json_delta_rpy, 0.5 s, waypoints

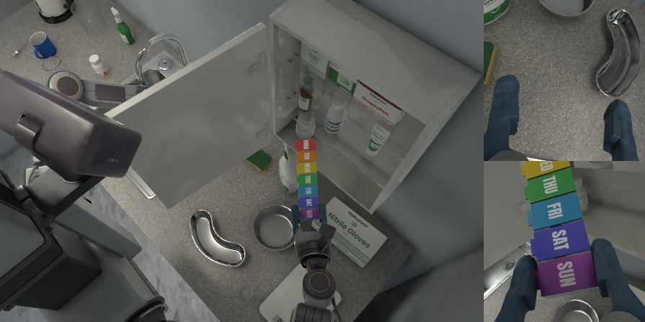R 453 -221 473, 63 73 -26, 76 -66 0, 44. L 413 198 249, 5 -68 -73, -100 -7 0, 72. Base. Camera 222 -367 1303, 23 37 -90, 74 -67 -9

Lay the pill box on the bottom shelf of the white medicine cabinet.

{"right": {"position": {"x": 19.8, "y": -1.6, "z": -68.2}, "rotation": {"roll": -9.6, "pitch": 7.7, "yaw": 1.3}, "grip": 0.48}, "base": {"forward": 0.1, "left": 0.0, "turn_left": 0.0}}
